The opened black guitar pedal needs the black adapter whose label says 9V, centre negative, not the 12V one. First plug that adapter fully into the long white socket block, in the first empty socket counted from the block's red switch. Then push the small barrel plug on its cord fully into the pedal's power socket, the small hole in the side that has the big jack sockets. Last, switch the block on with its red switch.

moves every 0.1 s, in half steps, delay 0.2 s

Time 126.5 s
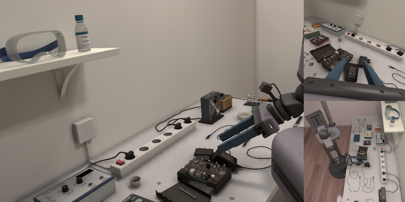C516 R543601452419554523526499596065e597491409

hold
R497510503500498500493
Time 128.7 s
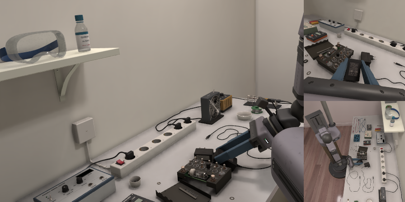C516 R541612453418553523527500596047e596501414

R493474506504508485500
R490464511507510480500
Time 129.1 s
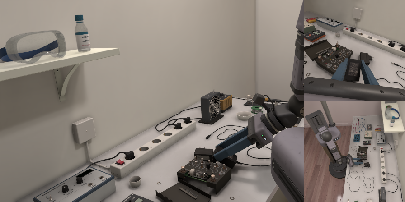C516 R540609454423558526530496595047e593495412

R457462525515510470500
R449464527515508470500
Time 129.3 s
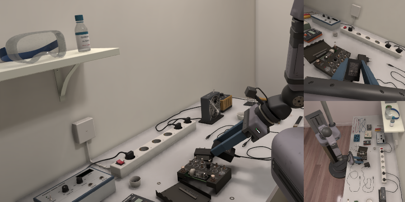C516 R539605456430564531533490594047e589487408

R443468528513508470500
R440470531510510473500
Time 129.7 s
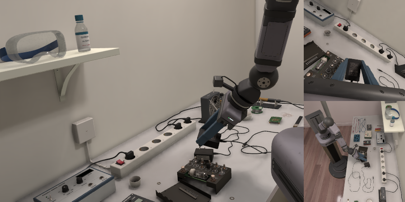C516 R528597461448574543534472590047e574477397

R435484528499516486500
R433486529495518489500
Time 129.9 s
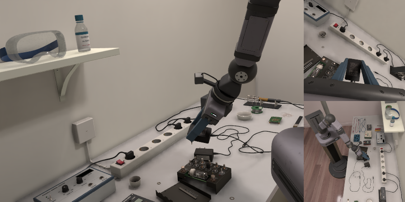C516 R521595465457577547535467587047e568475394

R431488529492520494500
R430492527487520499500
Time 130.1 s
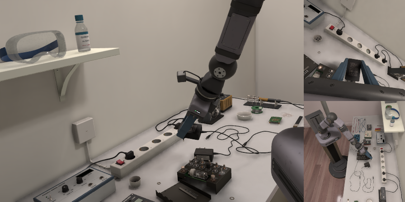C516 R514593468464580549539465585047e563476392

R429494528482518502500
R426500524479518507500
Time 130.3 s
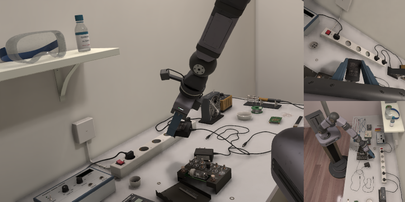C516 R507592471470582549544466583047e558479392

R427506522476518512500
R431512521475514516500
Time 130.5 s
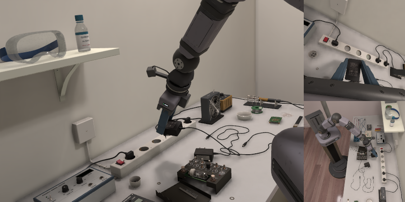C516 R499592474473585545550472582047e553483393

R439520519476510518500
R452526514479508515500
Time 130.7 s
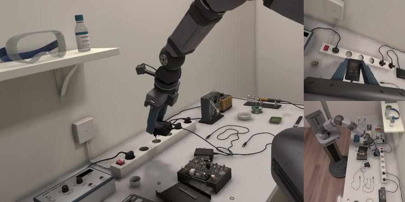C516 R491593476473588539556481581047e550490396

R473528509488504511500
R489524505
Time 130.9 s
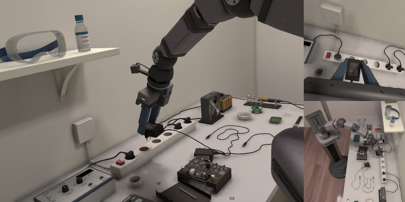C516 R485595478469590532560492580047e548498400

R499514502500500502500
hold
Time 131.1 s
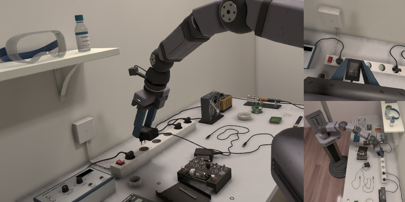C516 R481598478466590527562499579047e547504402

hold
hold
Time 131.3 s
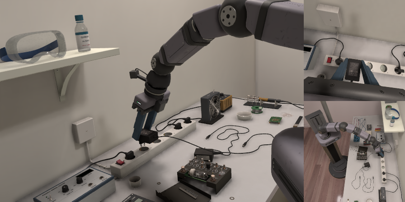C516 R481600478465590527562500579047e547506402

hold
R502508501
R503516503498500500500
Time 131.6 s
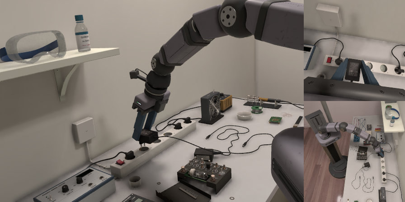C516 R481600479465590527562500579047e547506402

R503520503
R503518503
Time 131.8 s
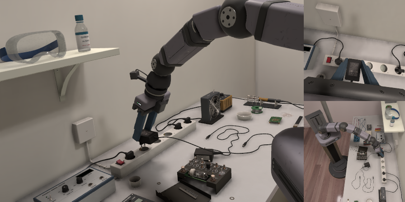C516 R481601479465590527562500579047e547506402

R502518500
R500518500
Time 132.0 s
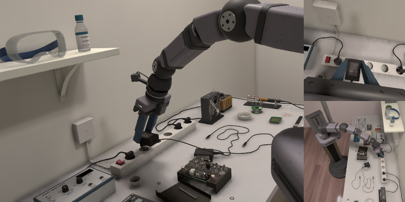C516 R481603479465590527562501579047e547508403

R500520498
R500520498
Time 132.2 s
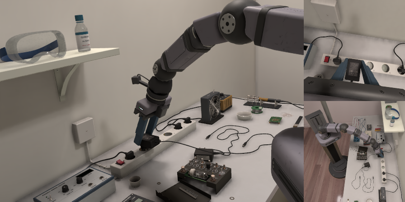C516 R482605479465590527562501579047e547509404

R503522495
R505528495
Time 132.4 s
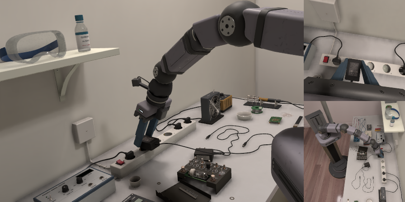C516 R481607479465589527562500579047e547510404

R503528495497500497500
R503528495
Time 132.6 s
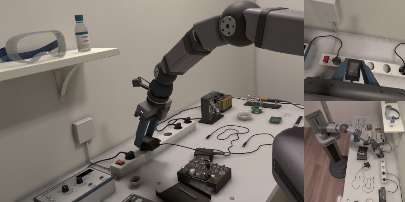C516 R481607479464589528562500579047e546511404

hold
hold
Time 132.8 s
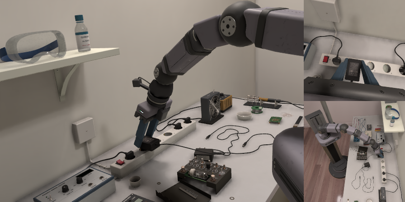C516 R481607479465589528562500579047e546511404

R503534495
R505542495
R504550493
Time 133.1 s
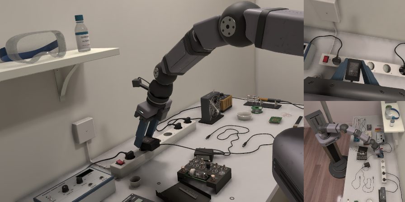C516 R481607479465589528562500579047e546511404

R504558493
R504560493
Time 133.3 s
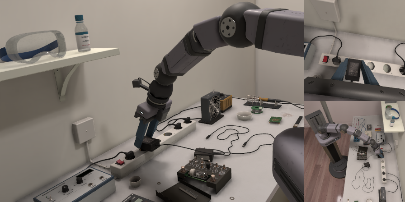C516 R481608479464589528562500579047e546511404

R504562493
hold
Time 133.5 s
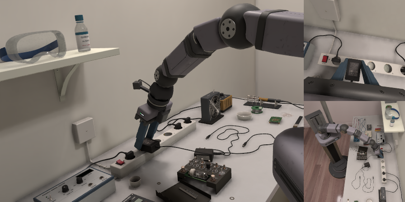C516 R482609479464589528562500579047e546512404

hold
hold
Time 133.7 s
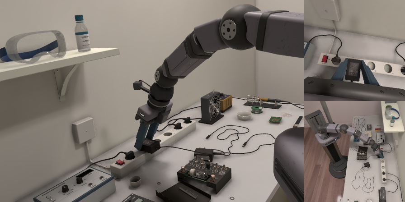C516 R482609479464589529562500579047e546513404

hold
R506562490
R506564490
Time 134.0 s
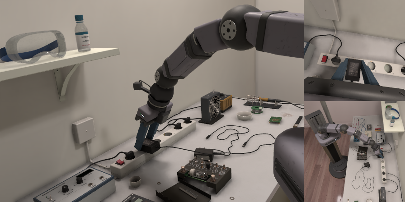C516 R482610479464589529562500579047e546513404

R506564490
hold
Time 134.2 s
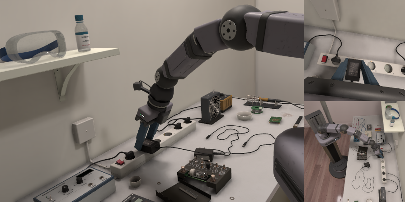C516 R482610479464589529562500579047e546513404

hold
R506550490
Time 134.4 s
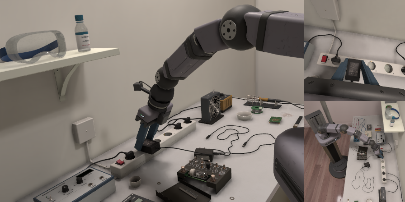C516 R482610479464588529562500579047e546513404

R504542493
R503526495
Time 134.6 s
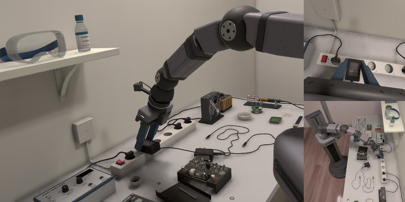C516 R482610479463589529562500579047e546513404

R501510496
R501500498
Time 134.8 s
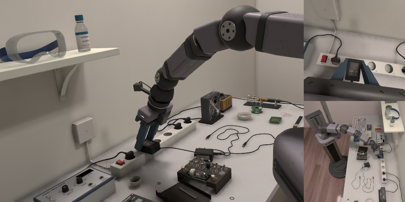C516 R481610479464589528562500579047e546513404

R501492498
hold
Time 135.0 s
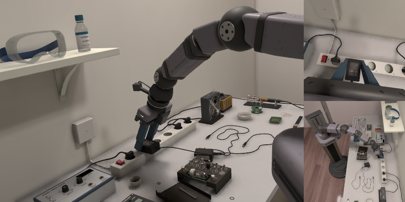C516 R481610479465589528562500579047e546513404

R501490498
hold
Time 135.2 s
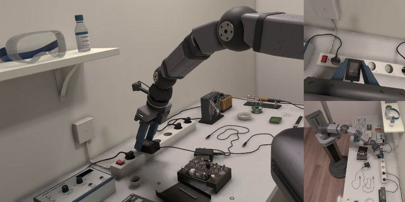C516 R481610480465590527562500579047e546513404

hold
R501494498
R501500498500500500512
hold
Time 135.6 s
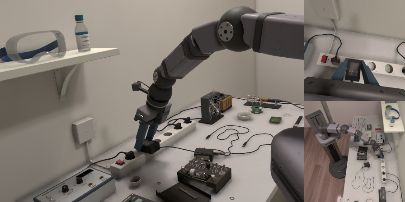C516 R481610480465590527562500579047e546513404

hold
hold
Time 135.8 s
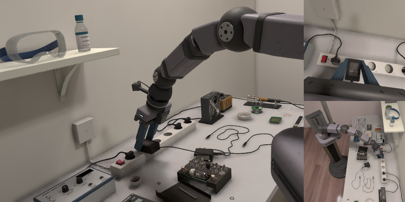C516 R481610479465590527562500579058e546513404

R502500500
R505490497
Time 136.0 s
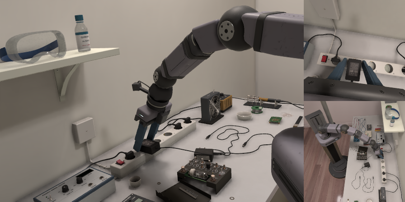C516 R481610479465590527562500579059e546513404

R511478493498502499500
R525466494498508499500
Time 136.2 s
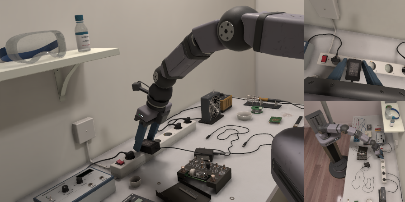C516 R482610479465590527562500579059e546513404

R544462495497516497500
R564472501496528493500
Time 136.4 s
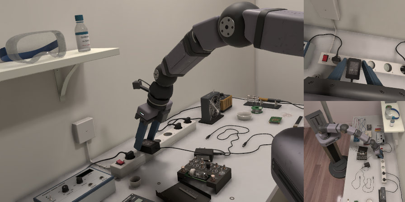C516 R483608479466590527562500578059e547510404

R582486507496540491500
R597498511496548491500
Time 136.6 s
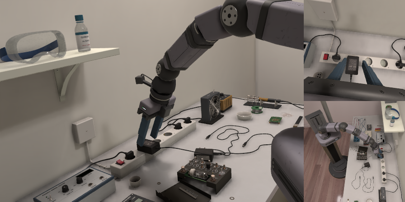C516 R487604478468591528566500575059e548504403

R606502513496554491494
R611506514498556490500
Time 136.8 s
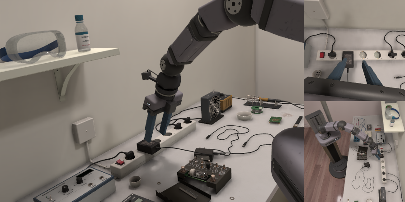C516 R495602479475592530576499565059e550499402

R612508514502556491490
R612510512504554493500
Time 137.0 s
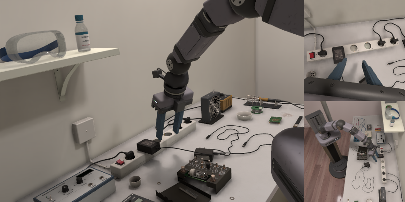C516 R507602480484593533587498549054e553496402

R612512512507556494492
R610512512509556496500
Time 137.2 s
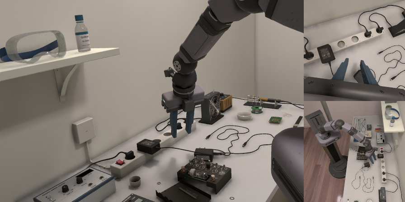C516 R519603482494593536595494530044e555494402

R610516512510554498493
R610518512512552499500
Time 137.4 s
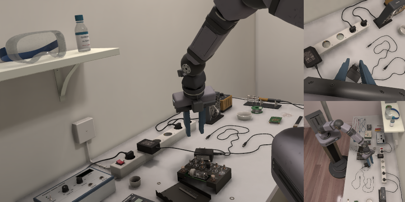C516 R531604483504592538599492510036e557492402

R608522511515550501500
R599524511515548503500
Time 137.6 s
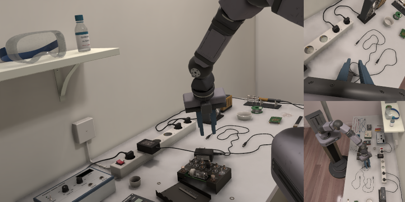C516 R543606484512591540599491490029e560492403

R589528509515544503500
R570532508513536503500
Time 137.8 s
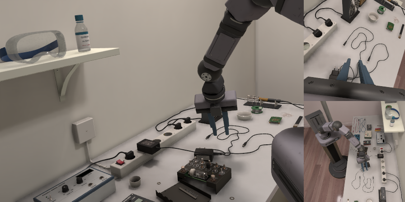C516 R554608485519589541596492472029e563492405

R551532506511526502500
R532526503506518501500
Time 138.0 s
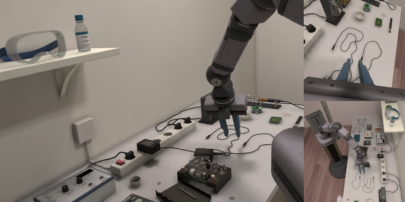C516 R564611486525587542590495456029e565494407

R517516502504510501500
R506508501
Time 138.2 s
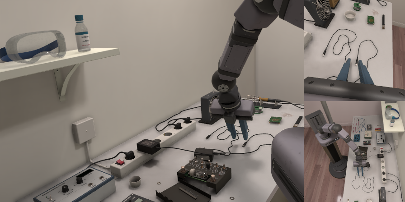C516 R570615487529586543585498447029e566496409

R502502500502502500500
R500500500
